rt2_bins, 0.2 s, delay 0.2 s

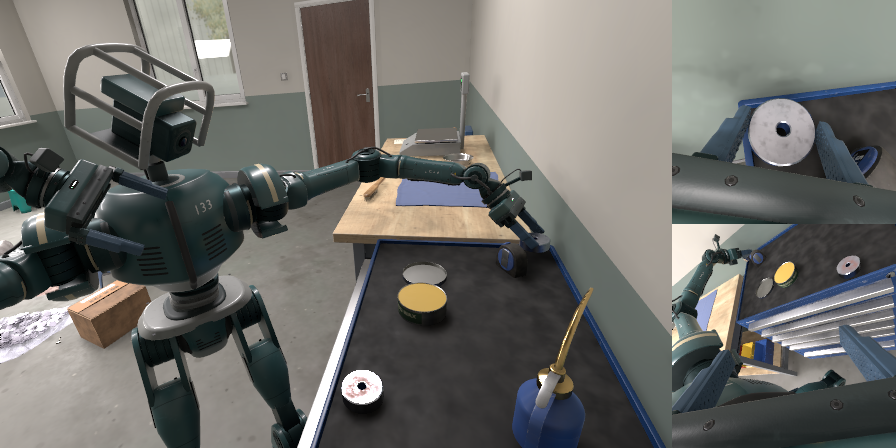R 256 -42 298, 23 81 -54, 76 -49 -41, 110. L 419 771 54, 68 28 -68, 39 -92 1, 68. Camera 886 -33 509, -80 43 -42, 50 86 -9

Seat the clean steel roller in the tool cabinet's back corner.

0 128 128 128 128 128 128 0 128 127 129 128 128 128 121
